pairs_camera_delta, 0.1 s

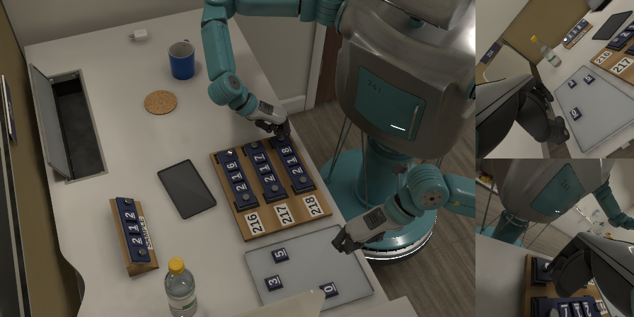R 109 -63 1539, 19 62 76, 97 2 -26, 0, tips 21 44 80, 17 50 125, 6 44 75. L 256 190 1208, -1 62 79, 95 -25 21, 22, tips 16 -21 107, 16 -73 108, 7 -44 74. Base. Camera 1228, 0 -62 -79

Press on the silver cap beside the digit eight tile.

R: position x=-6 y=+10 z=+6 rotation rx=-0.2 ry=-0.3 rz=+0.6 thumb thumb_x=+0 thumb_y=+0 thumb_z=+0 index index_x=+0 index_y=-2 index_z=+0 middle middle_x=+0 middle_y=+0 middle_z=+0 | L: position x=-2 y=+2 z=+0 rotation rx=+0.1 ry=+0.1 rz=-0.1 thumb thumb_x=+0 thumb_y=+0 thumb_z=+0 index index_x=+0 index_y=+1 index_z=+0 middle middle_x=+0 middle_y=+0 middle_z=-1 | base forward=+0 left=+0 turn_left=+0.0
